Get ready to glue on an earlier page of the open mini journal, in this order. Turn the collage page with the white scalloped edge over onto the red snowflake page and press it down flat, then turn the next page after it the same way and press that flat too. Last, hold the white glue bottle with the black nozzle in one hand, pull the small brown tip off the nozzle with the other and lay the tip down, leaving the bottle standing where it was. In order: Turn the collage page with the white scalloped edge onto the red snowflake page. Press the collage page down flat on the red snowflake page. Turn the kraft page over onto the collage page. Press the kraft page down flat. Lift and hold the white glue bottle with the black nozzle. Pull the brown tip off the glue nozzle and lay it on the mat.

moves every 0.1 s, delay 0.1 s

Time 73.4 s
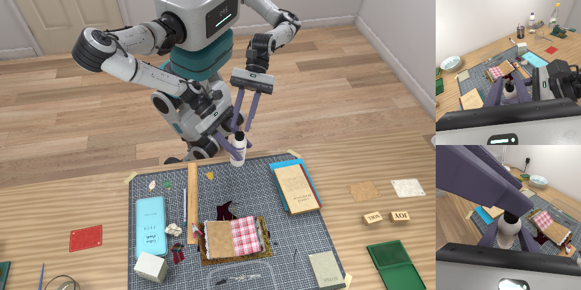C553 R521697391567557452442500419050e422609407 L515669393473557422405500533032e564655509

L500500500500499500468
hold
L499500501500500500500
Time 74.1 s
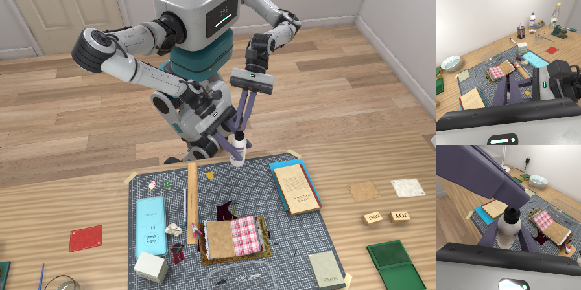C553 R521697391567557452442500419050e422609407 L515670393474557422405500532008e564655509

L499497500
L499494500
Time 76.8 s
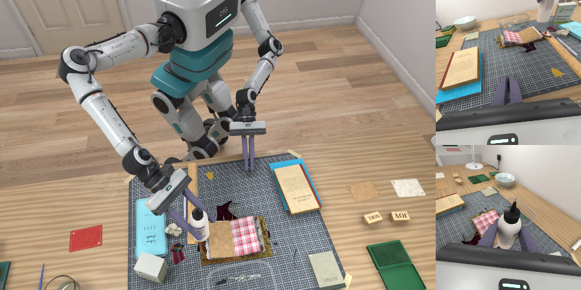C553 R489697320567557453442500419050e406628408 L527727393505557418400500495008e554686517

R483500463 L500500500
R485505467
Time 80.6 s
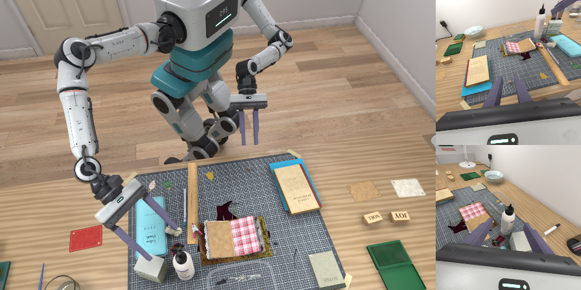C553 R463692315567557452442500419089e405618412 L527705405505557418400500494032e564681522

hold
hold
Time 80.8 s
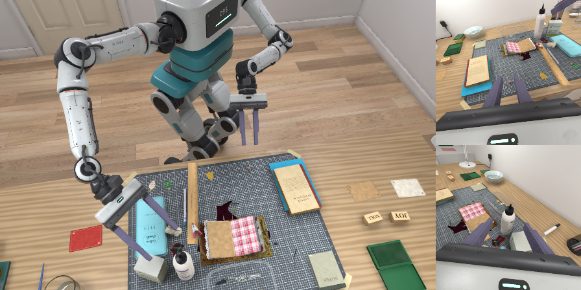C553 R463692315567557452442500419089e405618412 L527705405505557418400500494032e564681522

done
